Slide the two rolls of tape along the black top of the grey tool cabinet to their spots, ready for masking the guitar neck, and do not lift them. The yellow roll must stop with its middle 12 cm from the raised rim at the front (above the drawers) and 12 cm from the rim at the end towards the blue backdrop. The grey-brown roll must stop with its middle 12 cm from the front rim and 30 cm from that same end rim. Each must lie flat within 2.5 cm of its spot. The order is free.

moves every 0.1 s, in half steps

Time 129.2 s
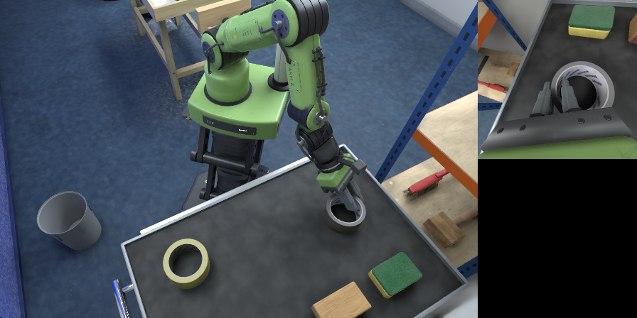C555 R572690346553574458438500422020e526586390

hold
hold
hold
R485500499500502500500
R468502495500506500500
R442502488500512502500
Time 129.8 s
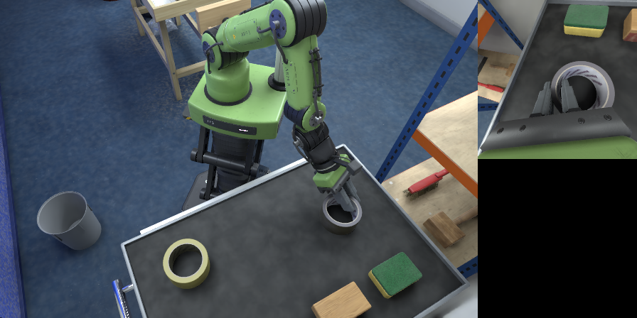C555 R568690345552574457436501424020e525586389

R425502483500516502500
R414502479498520500500
R411502476498520502500
R411502476500520502500e470500486
R411502478500522500500
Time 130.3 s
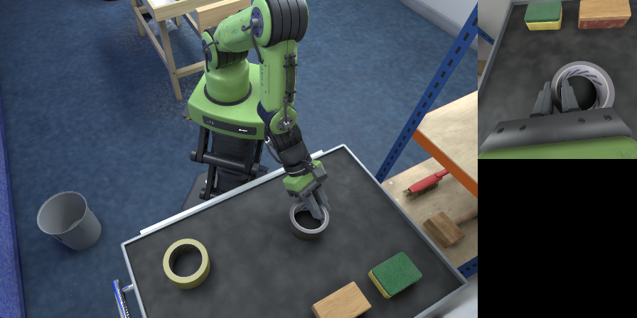C555 R547690339544574449424501436020e516585386

R410502478498522502500
R407502477498522502500
R409502476500522502500
R411502478500522502500
R422502482498520502500
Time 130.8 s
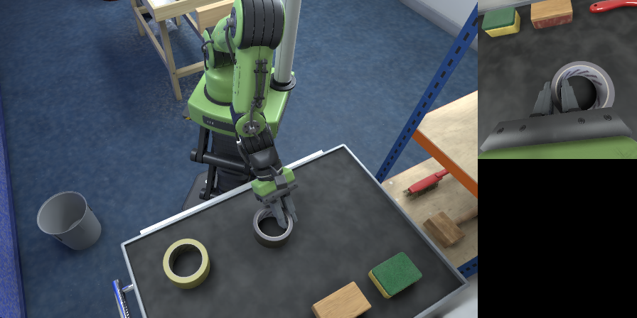C555 R526690333533574442413501451020e507584383

R435502485498516500500
R451502490500512502500
R466502493500508502534
R481502498
R488502501
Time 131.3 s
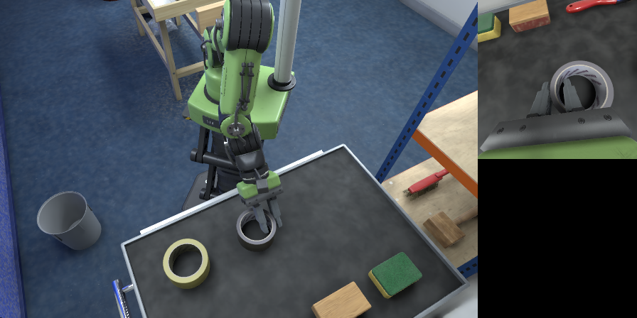C555 R517691331528574439409501458034e502584381

hold
hold
hold
hold
hold
R498486502
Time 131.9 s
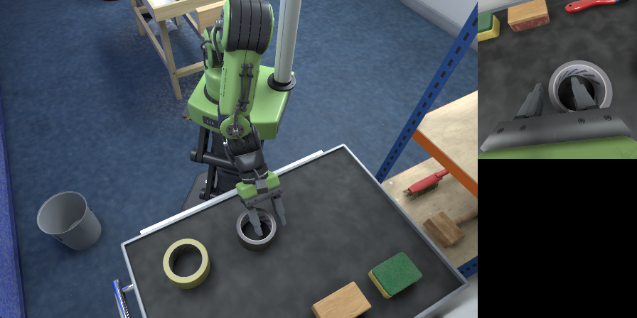C555 R517691331528574439409500458054e502585381

R498474502500500500540
R498456502
R499440504
R496426511
R490418519
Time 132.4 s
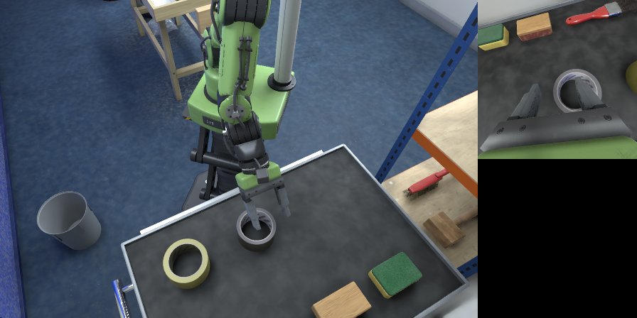C555 R517681331528574439409500458068e500575390

R484420530
R482428539
R484444540
R485458536
R487472527
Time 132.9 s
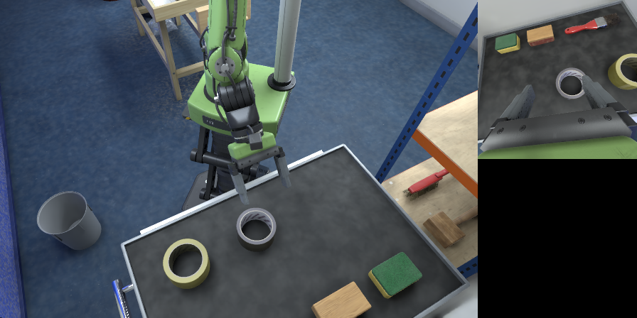C555 R513663339528574439409500458094e495563408

R490480519
hold
R497496505
hold
hold
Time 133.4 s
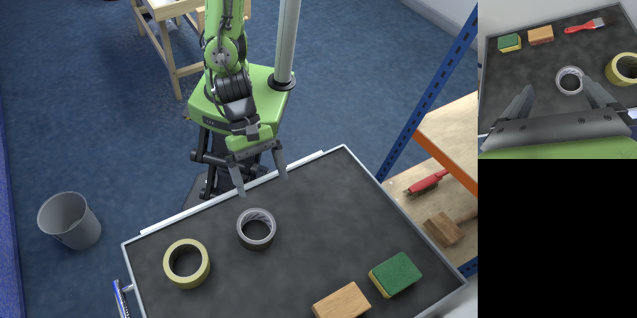C555 R512660342528574439409500458094e494562411

hold
hold
hold
hold
hold
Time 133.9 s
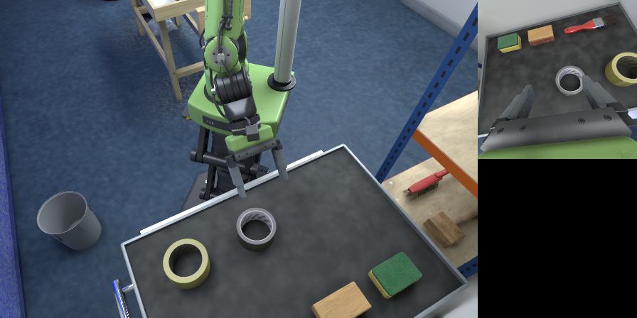C555 R512660342528574439409500458094e494562411

done
